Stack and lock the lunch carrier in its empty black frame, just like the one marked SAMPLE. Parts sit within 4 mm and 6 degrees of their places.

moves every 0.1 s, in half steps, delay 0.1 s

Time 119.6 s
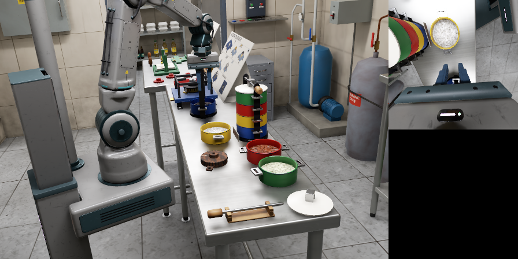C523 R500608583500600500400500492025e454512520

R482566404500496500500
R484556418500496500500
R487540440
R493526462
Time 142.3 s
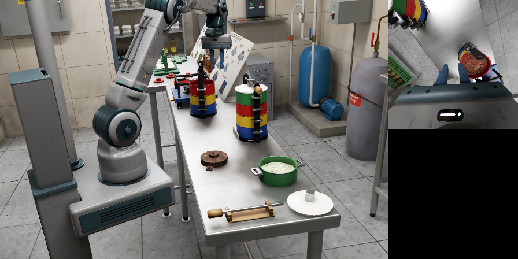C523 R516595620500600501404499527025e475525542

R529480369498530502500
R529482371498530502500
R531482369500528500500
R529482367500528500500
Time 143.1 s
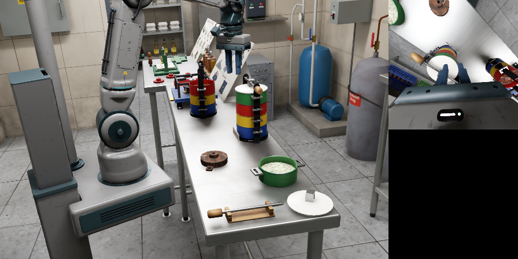C523 R528588566500600501423499564025e456512517

R527512379498528500500
R525536385500528500500
R523556391500530500500
R523574397498530500500
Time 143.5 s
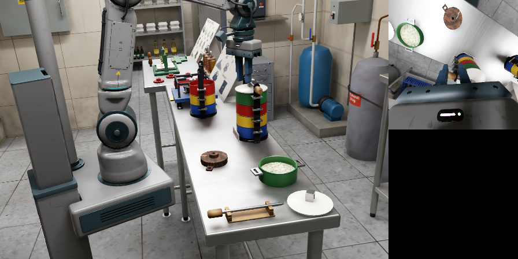C523 R533589544500600500436500577025e453511512

R524586403498530500500
R522592403498528500500
R520590405500528500500
R518580414500526500500
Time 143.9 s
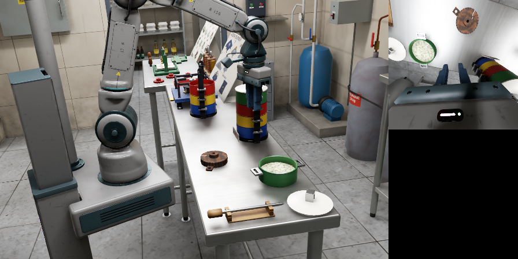C523 R538607520499600500456500590025e459513510

R516568426500522498500
R511548448498516498500
R507530468498510500500
R504514486
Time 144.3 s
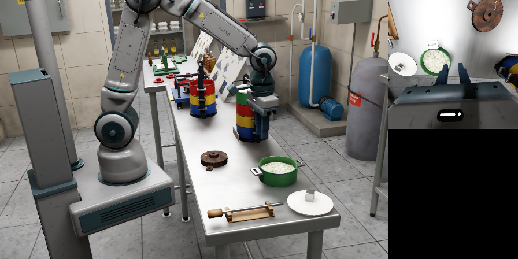C523 R541621505500600500471499596025e468515507

hold
R500500498500500498500
hold
hold
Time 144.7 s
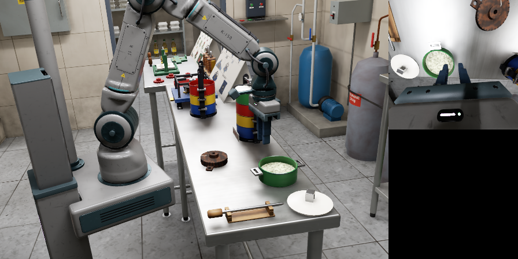C523 R542623503500600500473500596025e469516507

hold
R504508502
R508518504
R516536506
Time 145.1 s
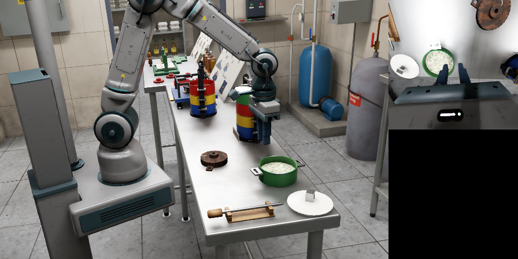C523 R542624503500600500473500596025e469516507

R520548506
R518554506
R516552504500502500500
R508544502
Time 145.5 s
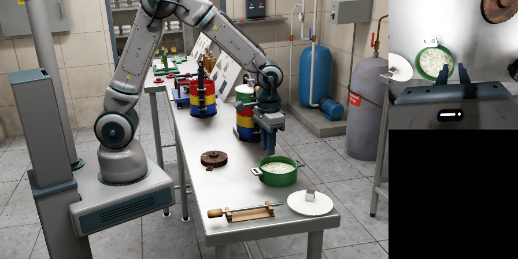C523 R546634504500600500473500596025e477519507

R504532500
R500520500
R500510500
hold
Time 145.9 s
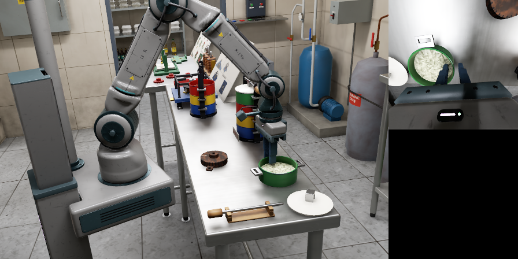C523 R547640504500600500473500596025e482522507

hold
R498500500500500500476
hold
R500500500
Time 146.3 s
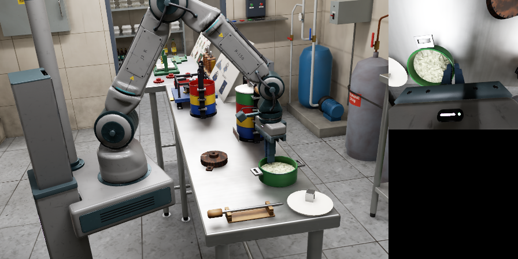C523 R547640504500600500473500596005e482522507

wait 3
R500490500
R500476500500498500500
R500450500500494500500
R500424500500490500500
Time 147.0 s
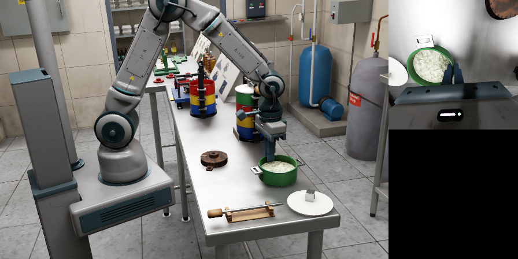C523 R547639504499600501473499596005e481521507

R502394500498484500500
R500376500498480500500
R500366500500478500500
R498368504500476500500
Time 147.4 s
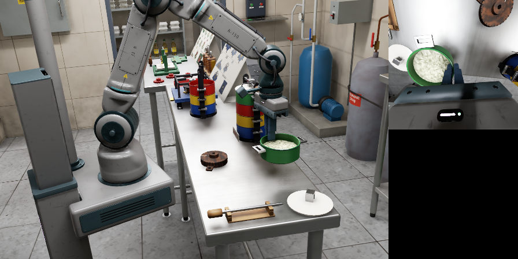C523 R547619504499600500463500593005e471516507

R492378518500476500500
R485394536500476500500
R472416563500476500500
R462434587498474498500
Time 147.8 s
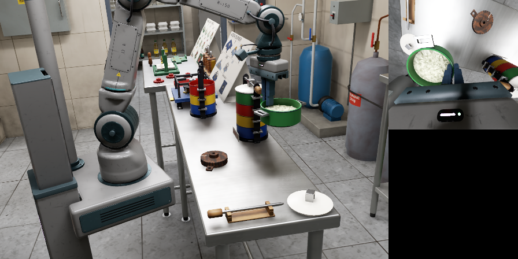C523 R545594508499600501448499586005e460513507

R453448607498474498500
R449454615500476500500
R447462617500476500500
R447466617500476500500
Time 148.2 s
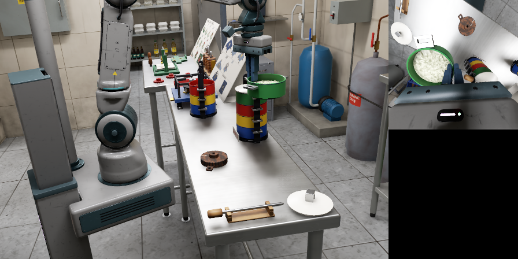C523 R536582528500600500434500575005e451511510

R445474619500476500500
R447482621500476500500
R447490623500476500500
R445496623500476500500
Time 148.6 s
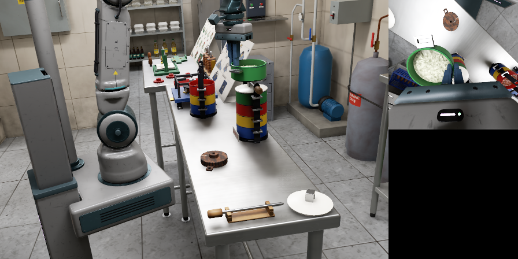C523 R524577553500600500422500562005e447510513

R445498623502476500500
R445498621502476500500
R445498621500476500500
R443500623500474500500
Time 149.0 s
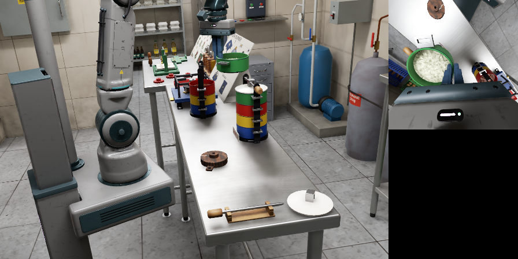C523 R513576578499600500412500548005e450511518

R443500623500474500500e545516545
R445498623500476498500
R447498621502476498500
R443500623502476500500
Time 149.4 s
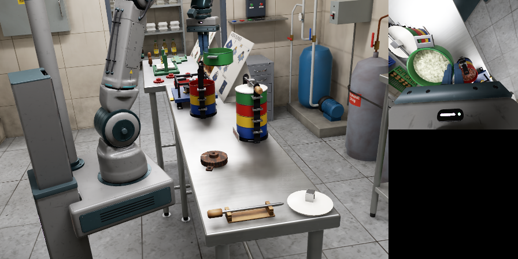C523 R501576604500600499405500531005e459515527

R445502621502476500500
R449506615500476500500
R456514597500478500500
R464520575500482498500
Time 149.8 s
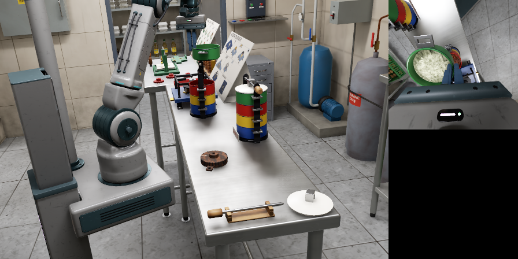C523 R490577629499600499401499514005e467523544

R479522545502488498500
R490520520502492500500
R498512506
hold
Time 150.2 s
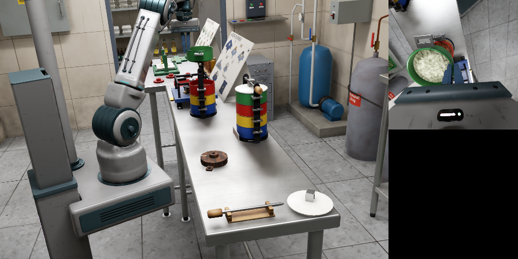C523 R485581640499600500400499504005e468528554

R500498500500500498500
hold
hold
hold
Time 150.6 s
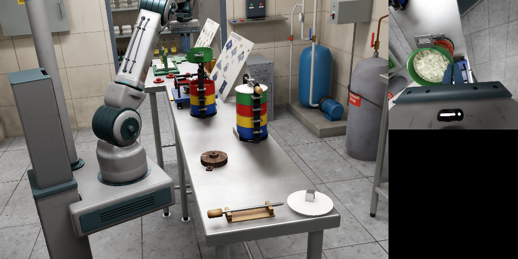C523 R485582640500600500400500504005e468528554

R500502498500500498500
R500510498
R502524498
R502536498500500498500
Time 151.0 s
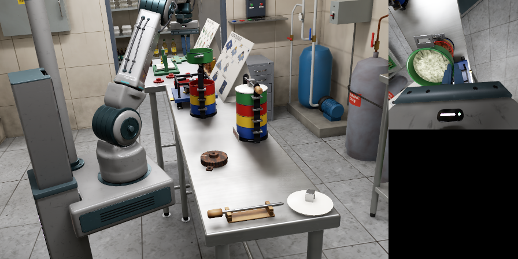C523 R485584640500600500400500504005e468528554

R502544498
R500546498
R500548500500500498500
R500548500
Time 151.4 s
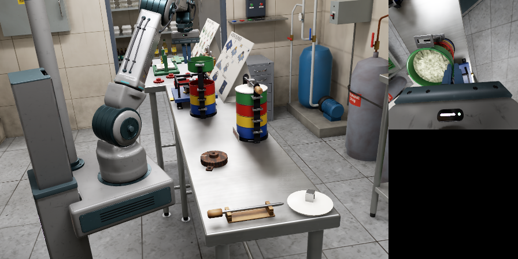C523 R485593640501600500400501504005e469528553

R500548500
R500546498
R500538498
R500528498
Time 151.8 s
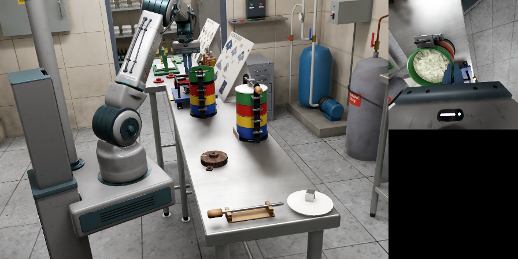C523 R485603640501600500400501504005e470529554

R500516500
R500508500
hold
hold
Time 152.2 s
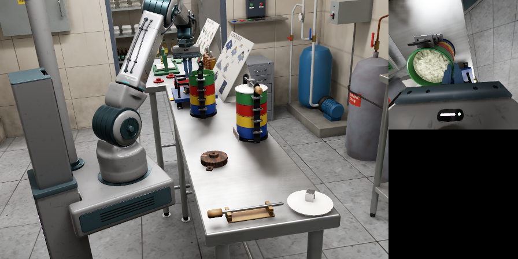C523 R485607640501600500400501504005e471530555

R500502498500500500520
hold
hold
hold
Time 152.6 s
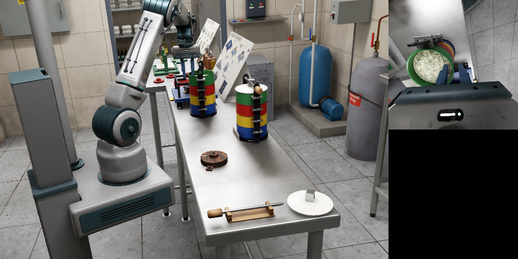C523 R485607640501600500400501504025e471530555

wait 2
R500490500
R500478500
R500458500
R502440496
R508426484500502500500
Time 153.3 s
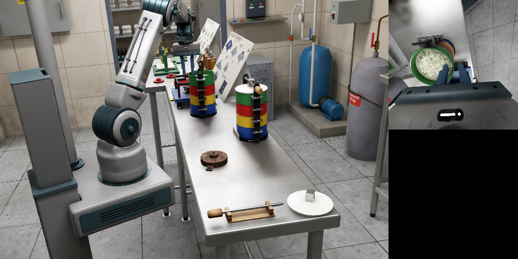C523 R485603640501600500400501504025e470529554

R515426464500504500503
R526442435500506500500
R536460411500508500504
R545478391500508500500
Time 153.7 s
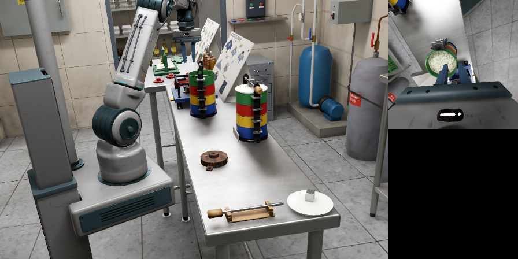C523 R488589633501600500400501506025e467524547

R549488381500506502506
R551494377500506502500
R551494377500506500500
R551496377498508500500
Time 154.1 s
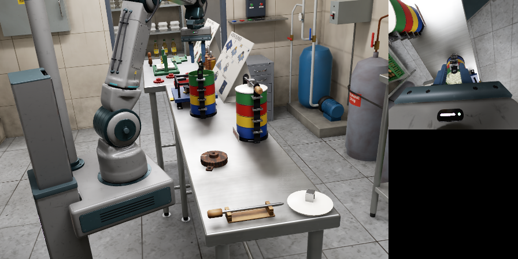C523 R498586609501600500401500511031e461516530

R549500377498508500503
R551510377498506500500
R551518379500506500500
R549528381500506500500
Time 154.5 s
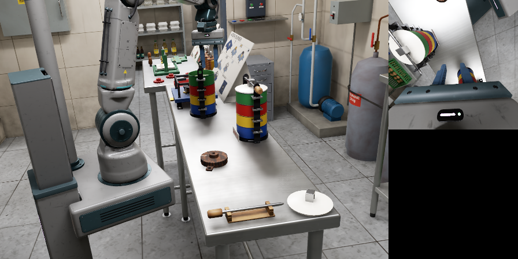C523 R508586584501600500401501516034e451511518

R549534381498508500503
R549538383498508500500
R551538383498506500500
R549540381500506500500
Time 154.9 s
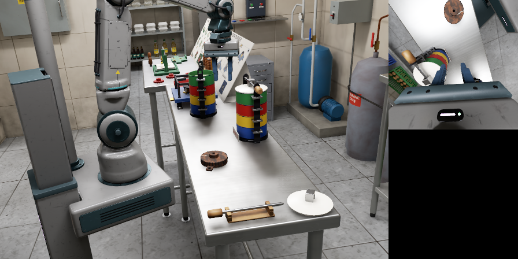C523 R518593559500600500402500521037e447510513

R549540381500506500504
R549540381498508500500
R549540383498508500500
R549540383500508498500
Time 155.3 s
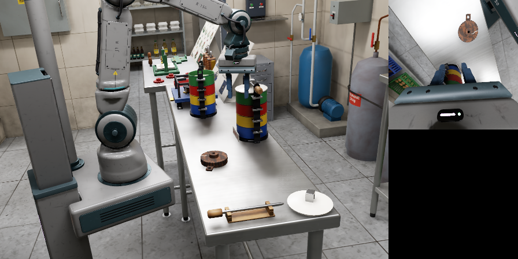C523 R529601535500600500403500525041e450511511

R549540383500506498503
R549538381498506500500
R549540383498506500500e557516467
R549540383500506500500
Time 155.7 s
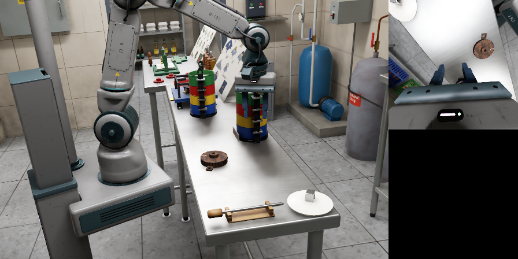C523 R539609511500600500405500530044e460513507

R547540381500508500503
R549538383498508498500
R549538383498506498500
R549540383500506500500
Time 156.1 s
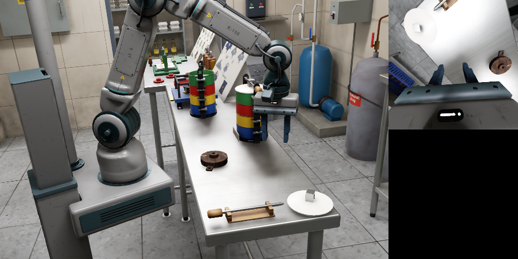C523 R549618486500600500406500535047e473518499

R547540383500506500503
R543536395498506498500
R538528411498506498500
R526520437
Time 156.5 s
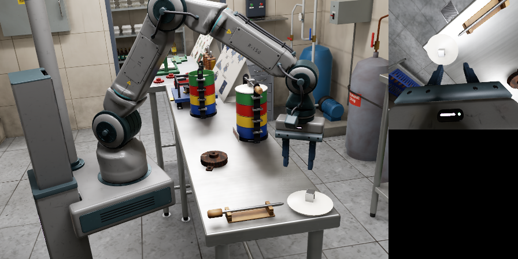C523 R559626463499600500408499539050e485526488

R517514460500502500500
R508506482
hold
hold
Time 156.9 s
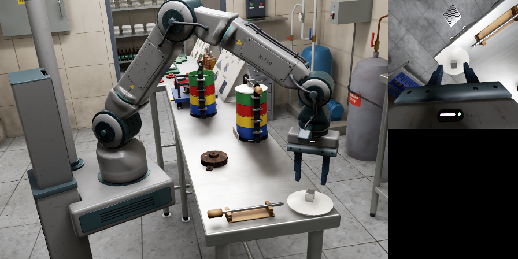C523 R563629453499600500409499541050e491531483

hold
hold
R502510506
R504522512500502500500
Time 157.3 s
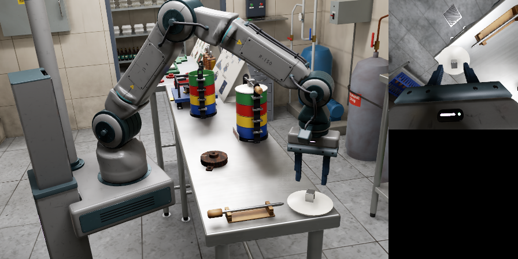C523 R563629453500600500409500541050e491531483

R506540516
R506552516
R504554512
R502548508500502498500
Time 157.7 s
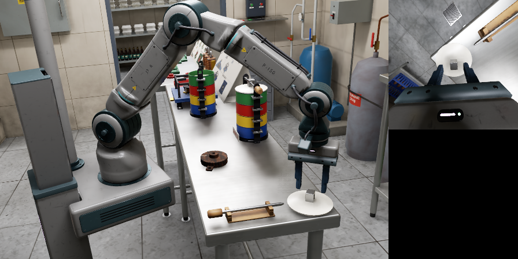C523 R564638456499600500409499541050e494533483

R502532504
R500520502
hold
hold
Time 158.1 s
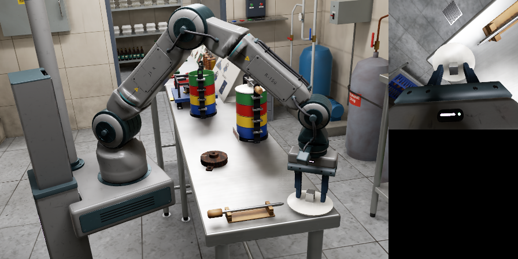C523 R564644457500600500409500542050e496536483

hold
R500500500500500500460
R500500500500500500460
R500500500500500500460
R500500500500500500481
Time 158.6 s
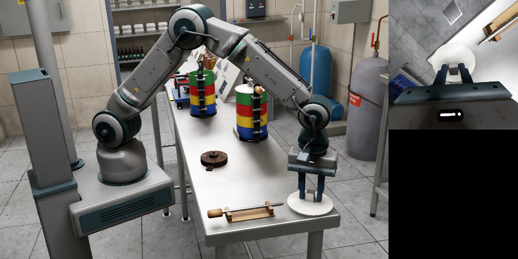C523 R564644457500600500409500542019e496536483

hold
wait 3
R498490502
R498478506
R492458518500504500500
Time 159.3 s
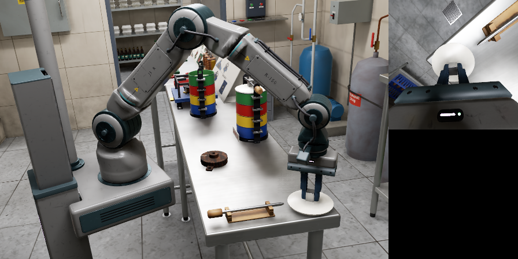C523 R564643457500600500409500542020e496536483

R487442534500508500500
R481424554500512500500
R474412571500516500500
R470406583500518500500
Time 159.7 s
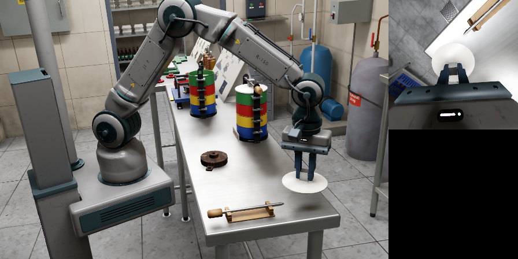C523 R561630465501600500412501548020e490529488

R468404587500520502500
R468404587502520502500
R470406587502520502500
R468406589500520500500
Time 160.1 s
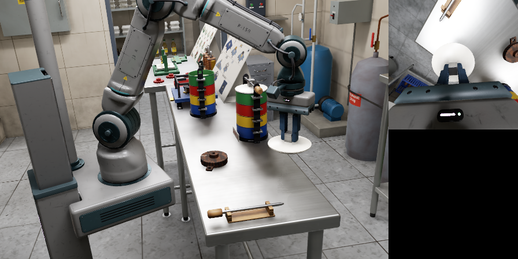C523 R555610483500600500420500560020e477519498

R468406589500520500500
R468406589500520500500
R468410589502520502500
R466424597502520502500
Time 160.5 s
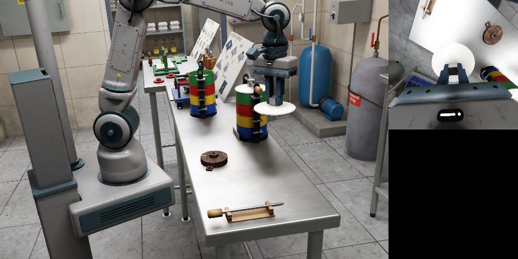C523 R548591501501600500429501571020e463514505

R465442603502518500500
R463462611500518500500
R459480617500520500500
R457492623500520502500
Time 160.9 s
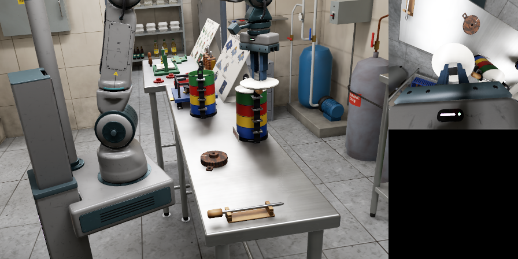C523 R540580523501600500440501580020e454511509

R455498625502520500500
R457500625502520500500
R457500623502520500500
R457498625500520500500
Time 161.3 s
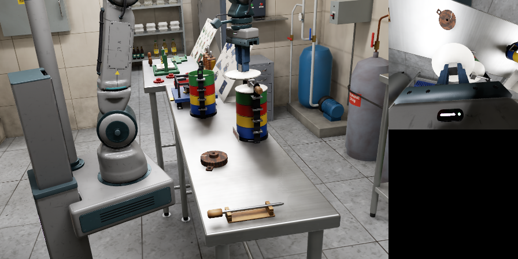C523 R531580548501600500452500588020e451511513

R455498625500520500500
R455500625502520502500
R455500625502518502500
R457500625500518500500
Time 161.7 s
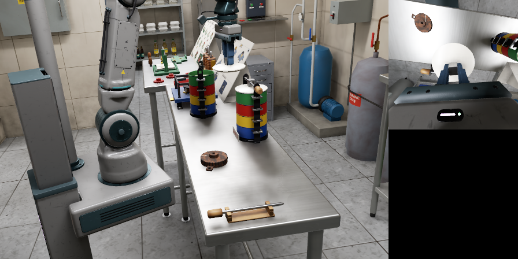C523 R522580574500600500465500594020e454512518

R457500625500520500500
R455500625502520500500
R455500625502520500500
R455500625502520500500
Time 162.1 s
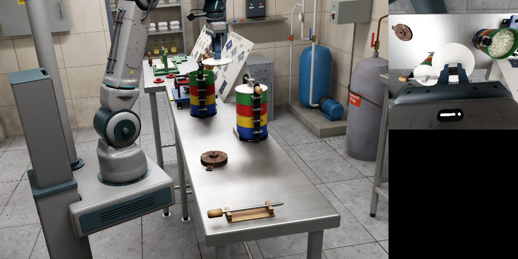C523 R513580600500600500478500598020e460515527

R455502623500520500500
R457504621500520500500
R459506617502520500500
R464514597502518500500
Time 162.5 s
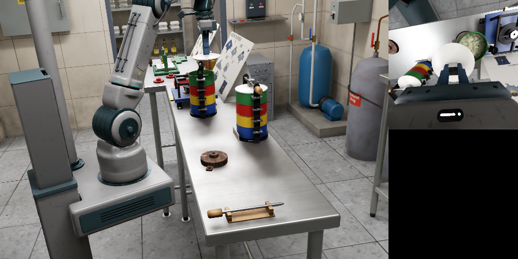C523 R503580626500600499493501600020e466522544

R472522573502514500500
R485524542500510498500
R495520522500506498500e508514516
R498512508502504500500e508506502
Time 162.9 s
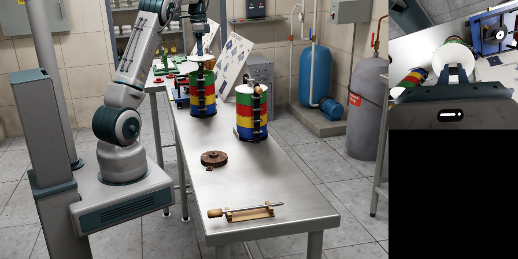C523 R498585639501600499503501600020e468530556

R500504500
hold
hold
hold
R500504498
